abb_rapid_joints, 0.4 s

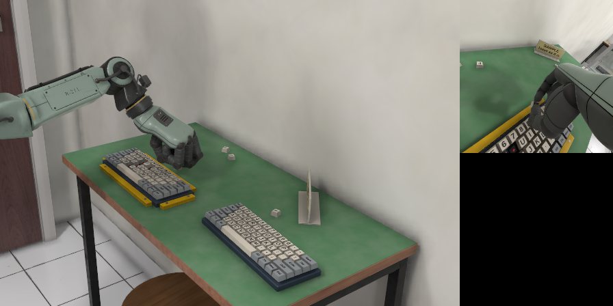R joints -44 -3 100 -33 -77 76, 477 242 44, 8 15 -99, 88 -47 0, 1, tips 22 40 129, 25 68 131, 8 52 80, -13 50 71. Torso joints 734. Base. Camera 506 -1042 650, 6 91 -41, 100 -7 1
MoveAbsJ [-43.6,-2.9,100.3,-32.8,-77.4,76.4], vmax, fine, tool0;
g_MoveTo 1.4;
Set_thumb [21.9,39.7,128.6];
Set_index [24.9,67.9,131.0];
Set_middle [8.1,52.5,79.7];
Set_ring [-13.4,49.7,70.6];
Set_torso [733.9];
Set_base [0.0,0.0,0.0];

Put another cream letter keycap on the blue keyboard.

MoveAbsJ [-55.9,0.0,98.4,-37.8,-95.7,99.7], vmax, fine, tool0;
g_MoveTo 0.0;
Set_thumb [22.3,43.2,127.2];
Set_index [25.4,64.5,129.4];
Set_middle [8.0,52.5,80.0];
Set_ring [-13.4,49.7,70.5];
Set_base [-0.1,0.0,0.0];
